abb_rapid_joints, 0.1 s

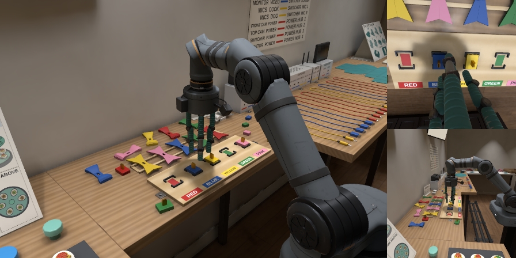R joints -81 96 37 58 -31 101 -92, 511 39 934, 1 -1 -100, 72 -69 1, 45. Torso joints 632. Base. Camera -52 613 1383, 65 -63 -43, -69 -72 0
MoveAbsJ [-81.0,96.0,37.5,57.9,-31.5,100.9,-92.1], vmax, fine, tool0;
g_MoveTo 45.4;
Set_torso [632.0];
Set_base [0.0,0.0,0.0];

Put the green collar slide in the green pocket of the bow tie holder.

MoveAbsJ [-86.0,95.2,35.2,62.3,-30.1,98.6,-99.3], vmax, fine, tool0;
Set_base [0.0,0.2,0.0];
